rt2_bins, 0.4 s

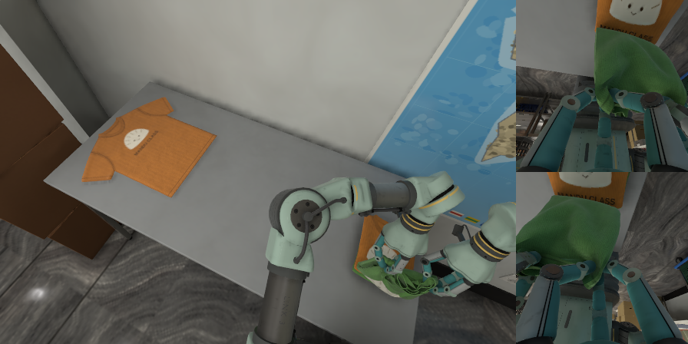R 449 -61 217, -39 7 -92, -39 -92 9, 7, tips 0 -19 143, 7 -1 147, -7 -3 147. L 444 57 218, -37 -8 -92, 63 -75 -19, 6, tips 0 19 143, 9 1 147, -5 3 147. Base. Camera 160 296 888, 49 21 -85, 43 -90 3

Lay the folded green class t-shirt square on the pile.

0 126 128 126 127 135 127 211 128 128 128 128 128 128 128 128 128 127 128 126 128 135 130 209 128 128 128 128 128 128 128 128 128 128 128 128
